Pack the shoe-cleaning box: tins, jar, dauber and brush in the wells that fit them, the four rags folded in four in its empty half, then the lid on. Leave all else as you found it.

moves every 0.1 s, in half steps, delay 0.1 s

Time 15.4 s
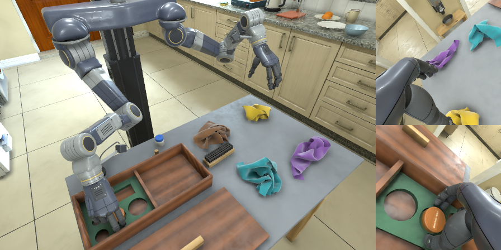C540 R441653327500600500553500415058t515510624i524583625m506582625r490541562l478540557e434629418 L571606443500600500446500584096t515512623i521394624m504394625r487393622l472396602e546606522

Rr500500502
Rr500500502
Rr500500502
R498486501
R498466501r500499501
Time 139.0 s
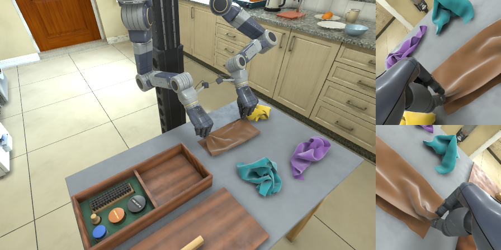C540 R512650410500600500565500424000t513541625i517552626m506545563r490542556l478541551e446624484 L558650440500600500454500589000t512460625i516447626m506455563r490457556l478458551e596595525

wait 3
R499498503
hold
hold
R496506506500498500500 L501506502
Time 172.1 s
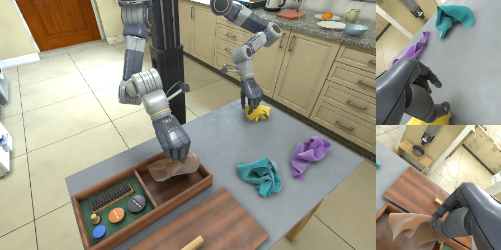C540 R492619351505600492556490418000t514537626i517552626m506545563r490543556l478542551e439610432 L562641442500600500462500592017t515476624i515431626m507457574r490460566l479461559e601588530

R509528484503500501500
R510528486
R509528489
R507528489500500500500
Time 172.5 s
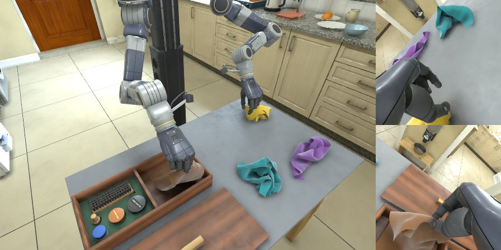C540 R495626347505600494556492418000t514537626i517552626m506545563r490543556l478542551e440609431 L562641442500600500462500592017t515476624i515431626m507457574r490460566l479461559e601588530

R507528489
R507526489
R504516494501502502500
hold
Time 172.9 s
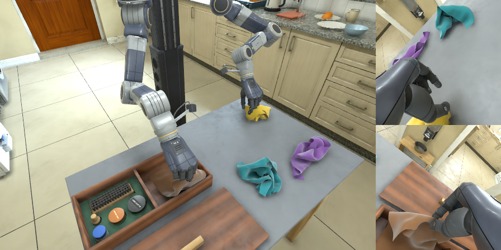C540 R496632344505600494556493418000t514537626i517552626m506545563r490543556l478542551e441609431 L562641442500600500462500592017t515476624i515431626m507457574r490460566l479461559e601588530

R499498503500500500500
hold
hold
hold
hold
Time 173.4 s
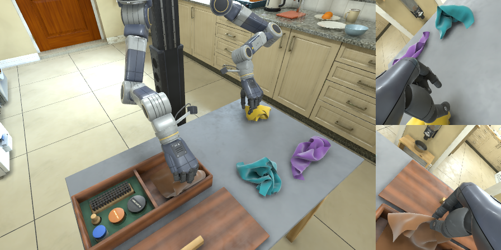C540 R497633344504600495556493417000t514537626i517552626m506545563r490543556l478542551e442609431 L562641442500600500462500592017t515476624i515431626m507457574r490460566l479461559e601588530

R494498513
R485498524503500501500
R482498527
R484496527503500501500 L499498503
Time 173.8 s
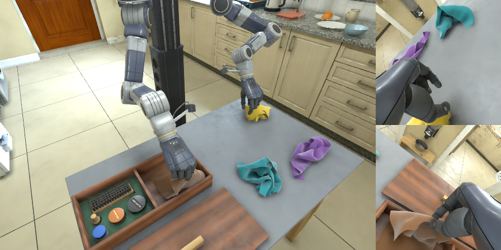C540 R494632348503600496556494417000t514537626i517552626m506545563r490543556l478542551e441611434 L562641442500600500462500592017t515476624i515431626m507457574r490460566l479461559e601588530

R484498527503500501500
R482500529503500501500
R481502532503500503500
R481504530
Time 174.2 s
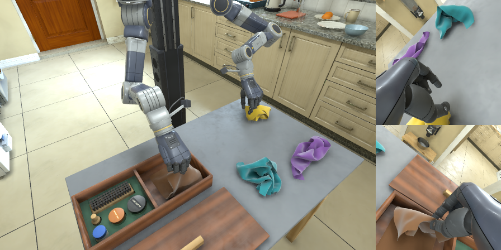C540 R491632353502600497556496417000t514537626i517552626m506545563r490543556l478542551e440613437 L562641443500600500462500592017t515476624i515431626m507457574r490460566l479461559e601588530

R479506530503500501500
R479508532503500501500
R479510532503500503500
R481512530
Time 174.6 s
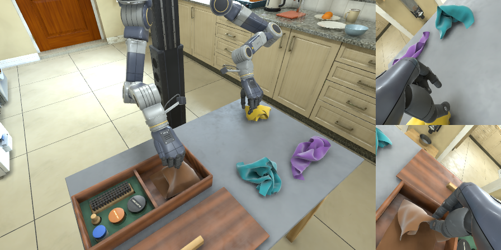C540 R486635361500600499556499417000t514537626i517552626m506545563r490543556l478542551e438617444 L562641443500600500462500592017t515476624i515431626m507457574r490460566l479461559e601588530

R482514527e491510524
R484518527e494510525
R485522524502500499500e501510529
R488522521
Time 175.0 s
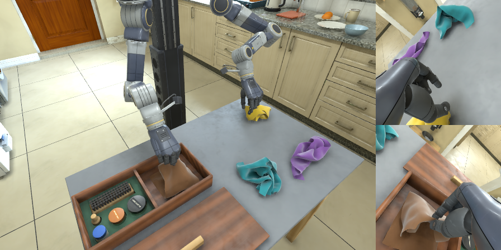C540 R482639366500600500556500417000t514537626i517552626m506545563r490543556l478542551e438620451 L562641443500600500462500592017t515476624i515431626m507457574r490460566l479461559e601588530

R492512513
hold
hold
hold
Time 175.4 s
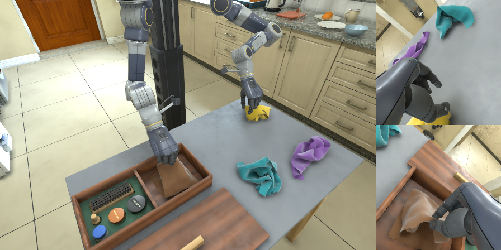C540 R481640368500600500556500417000t514537626i517552626m506545563r490543556l478542551e438620454 L562641443500600500462500592017t515476624i515431626m507457574r490460566l479461559e601588530

hold
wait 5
R494506506508498506500
R487512511516496511500
R487514511517494513500
